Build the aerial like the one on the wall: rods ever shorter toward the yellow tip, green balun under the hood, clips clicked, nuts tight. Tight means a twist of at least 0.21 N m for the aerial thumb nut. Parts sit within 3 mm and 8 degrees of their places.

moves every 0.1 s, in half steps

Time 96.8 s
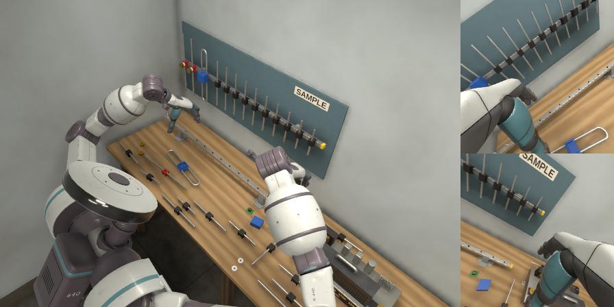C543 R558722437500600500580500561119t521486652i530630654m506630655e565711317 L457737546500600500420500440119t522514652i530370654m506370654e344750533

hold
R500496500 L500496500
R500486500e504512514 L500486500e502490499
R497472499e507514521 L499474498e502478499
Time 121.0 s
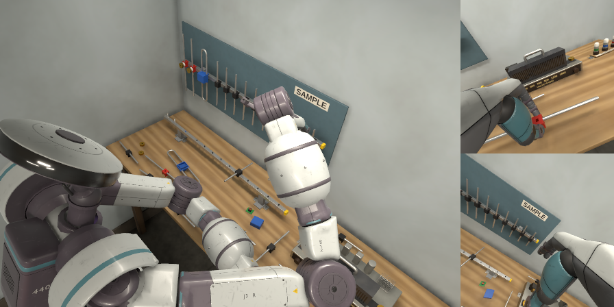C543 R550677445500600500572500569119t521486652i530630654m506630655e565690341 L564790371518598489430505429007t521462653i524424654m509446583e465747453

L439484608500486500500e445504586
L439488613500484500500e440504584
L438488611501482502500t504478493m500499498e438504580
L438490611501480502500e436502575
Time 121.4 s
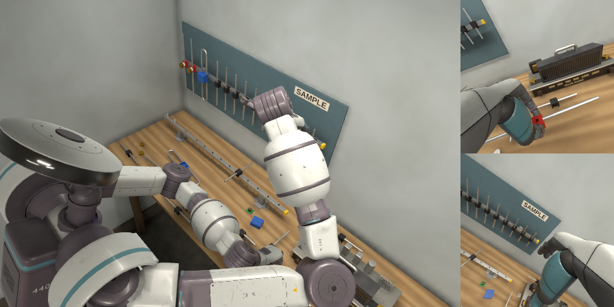C543 R550677445500600500572500569119t521486652i530630654m506630655e565691341 L552786393520598491438505422007t521462653i524424654m509446580e453748470

L438490611501480502500e433500572
L439488613501480502500e429496569
L437490613501480502500e428496565
L437488613501478502500e427494563
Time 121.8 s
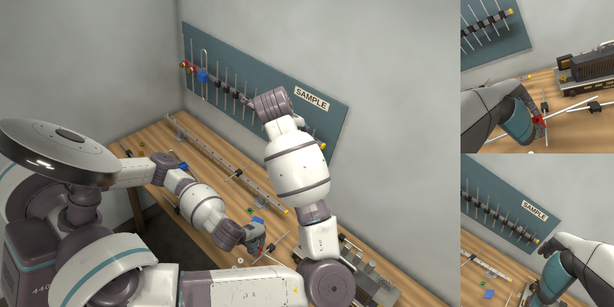C543 R550677445500600500572500569119t521486652i530630654m506630655e565691341 L539783417521598494450505414007t521462653i524424654m509445579e438747485

L438488611501476502500e424492558
L438488611503476501500e423490554
L438488611503476501500e420488553
L438490611501476502500e421490549
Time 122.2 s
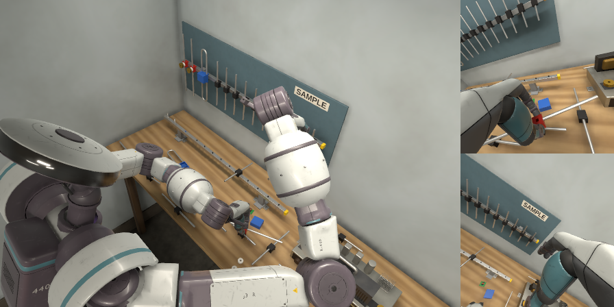C543 R550677445500600500572500569119t521486652i530630654m506630655e565691341 L525780443522598498467505406007t521462653i524424654m509445579e421746497

L441488612500476500500e419486545
L438488611501476502500e419484540
L439488608501476502500e420482538
L439488608500476500500e421480533
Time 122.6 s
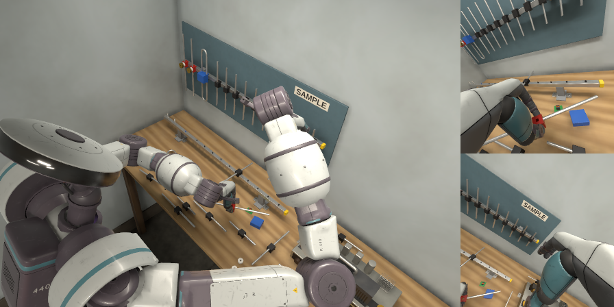C543 R550677445500600500572500569119t521486652i530630654m506630655e565691341 L513778464522598501481505402007t521462653i524424654m509445579e404742507

L439488608500474500500e421480529
L439486608501474502500e424476525
L441488607501476502500e425474523
L441488607503476501500e426474520
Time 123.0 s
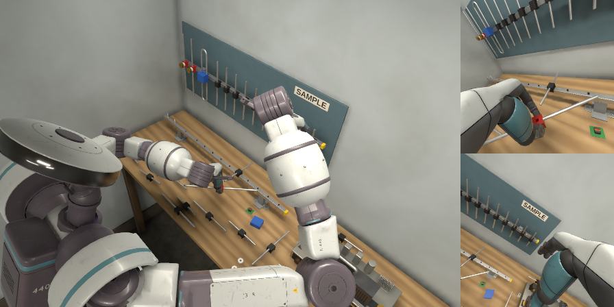C543 R550677445500600500572500569119t521486652i530630654m506630655e565690341 L499775490521598505502504400007t521462653i524424654m509445579e387737512

L439486608502474499500e429474517
L439486608500474500500e431474516
L439488608500476500500e434474513
L442486609500476500500e437472509
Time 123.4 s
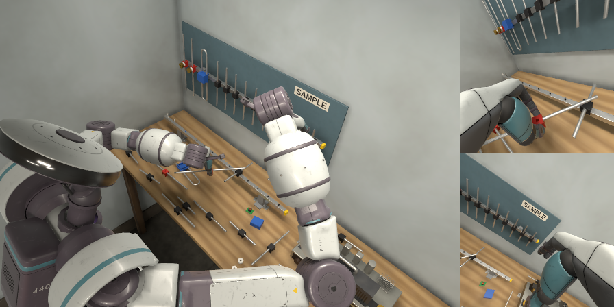C543 R550677445500600500572500569119t521486652i530630654m506630655e565691341 L486772513520598508520504402007t521462653i524424654m509445579e371732516

L440486610501476502500e442472507
L439488608501476502500e446472505
L441490607502478499500e448474505
L442486609502478499500e451476503
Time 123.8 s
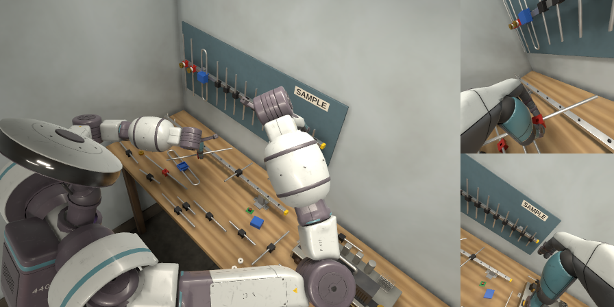C543 R550677445500600500572500569119t521486652i530630654m506630655e565690341 L475770534518598511535504406007t521462653i524424654m509445579e359726517

L439486608500478500500e458476503
L439486608500478500500e464474502
L439486608503478501500e468476501
L439486608503480501500e472478501
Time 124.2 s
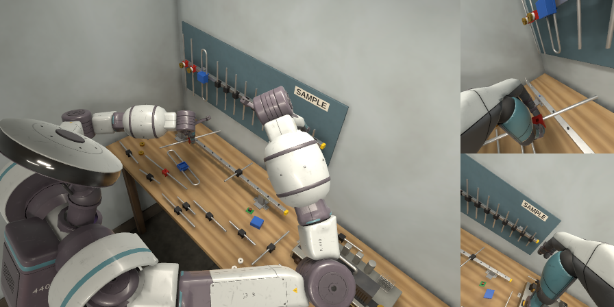C543 R550677445500600500572500569119t521486652i530630654m506630655e565690341 L462767557517598513549504413007t521462653i524424654m509445579e351721518

L442488609502482499500e477480501
L440488610502482499500e481482501
L442486609502482499500e487486501
L440490605500482500500e494486502
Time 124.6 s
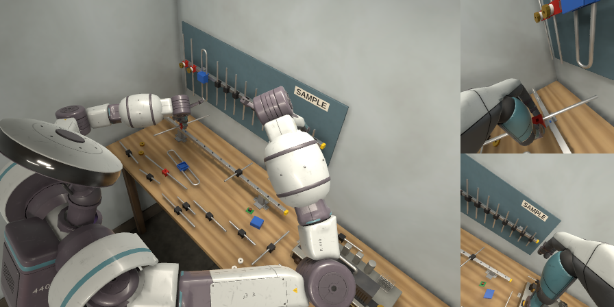C543 R550677445500600500572500569119t521486652i530630654m506630655e565690341 L448764584514598516562504422007t521462653i524424654m509445579e347717518

L443494602500484500500e499488503
L450502593503488501500e503492503
L460516575503490501500e505500502
L476532547
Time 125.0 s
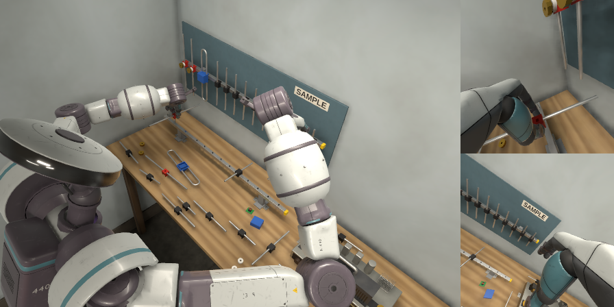C543 R550677445500600500572500569119t521486652i530630654m506630655e565691341 L438764602513598517569504427007t521462653i524424654m509445579e348715518

L490538522502496499500
L498528505
hold
hold
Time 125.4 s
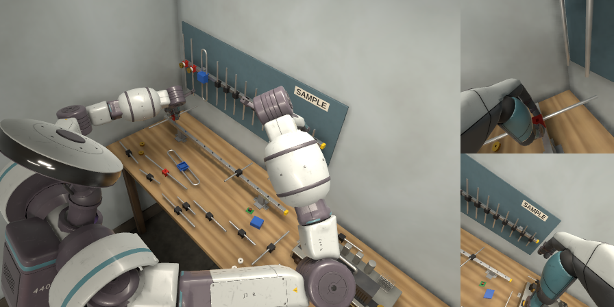C543 R550677445500600500572500569119t521486652i530630654m506630655e565691341 L435770607512598517571503429007t521462653i524424654m509445579e349717518

hold
hold
L500502500501498502500
L500502500502494504500
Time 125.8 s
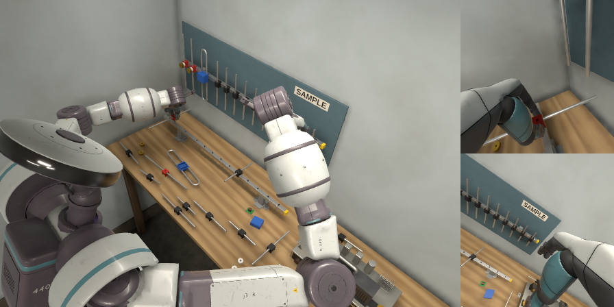C543 R550677445500600500572500569119t521486652i530630654m506630655e565691341 L435771607512598518571505430007t521462653i524424654m509445579e349717518

L500504500
L500506500
L500508500
L500510500
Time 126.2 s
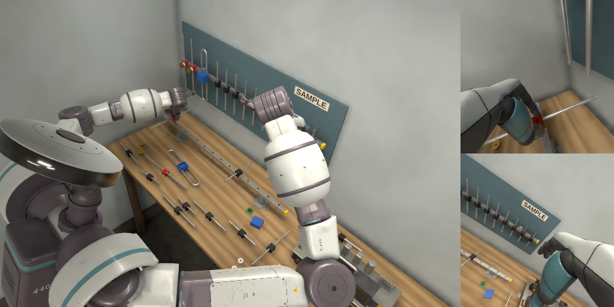C543 R550677445500600500572500569119t521486652i530630654m506630655e565691341 L435772607510598519572505431007t521462653i524424654m509445579e350718518

L500512500t505478493m500499500
L500512500
L500512500
L500512500
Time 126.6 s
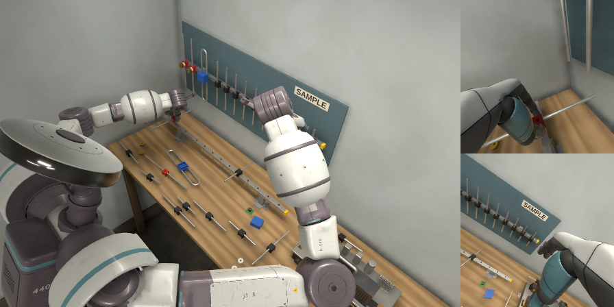C543 R550677445500600500572500569119t521486652i530630654m506630655e565691341 L435774607510598519572505431008t523462653i524424654m509444578e350719518

L500512500
L500512500
L500512500
L502512499
